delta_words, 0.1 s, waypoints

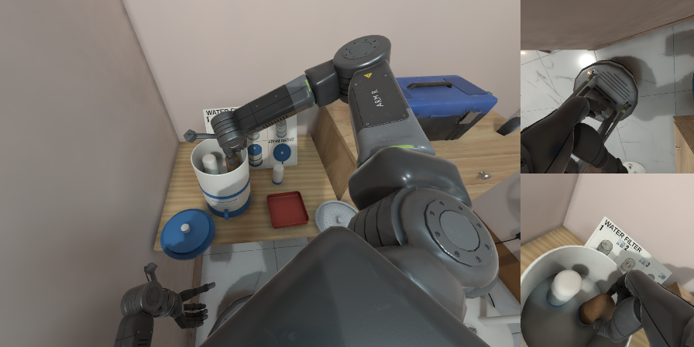R -97 487 483, 1 100 -1, -7 1 100, 26, tips 16 18 124, 14 74 125, 6 44 66, -10 40 59, -21 40 53. L -174 754 103, 80 50 32, 34 -83 44, 96, tips 15 12 123, 21 -106 124, 4 -106 125, -13 -107 122, -28 -104 102. Base. Head -39 50. Camera 735, 0 76 64, 100 0 0

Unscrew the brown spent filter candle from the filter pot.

R right 1 near 1 ccw 40 close 14t498513498i503482496m500501497r500501498l500501498 L right 0 tipaway 0 B500500500 E501499
